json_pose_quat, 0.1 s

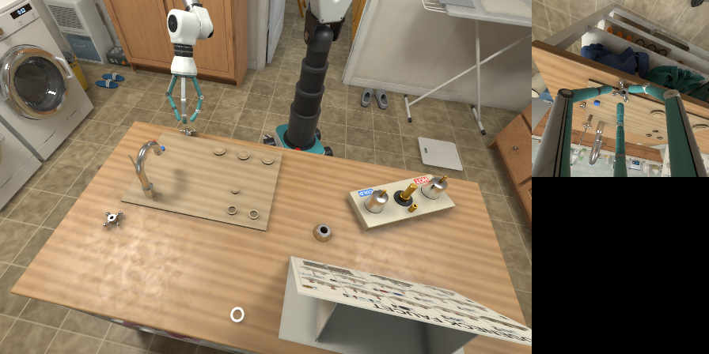R 223 -620 51, 44 -21 -87, 60 79 11, 36, tips 0 -24 200, 21 12 199, -21 12 199. Base. Camera 982 -605 698, -54 22 -81, 32 95 5
{"arm": {"position": [0.223, -0.620, 0.051], "rotation": [0.252, 0.322, 0.912, -0.027], "gripper": 0.036, "thumb": [0.000, -0.024, 0.200], "index": [0.021, 0.012, 0.199], "middle": [-0.021, 0.012, 0.199]}, "base": [0.000, 0.000, 0.000]}

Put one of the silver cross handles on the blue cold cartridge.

{"arm": {"position": [0.225, -0.620, 0.051], "thumb": [0.000, -0.024, 0.199]}}
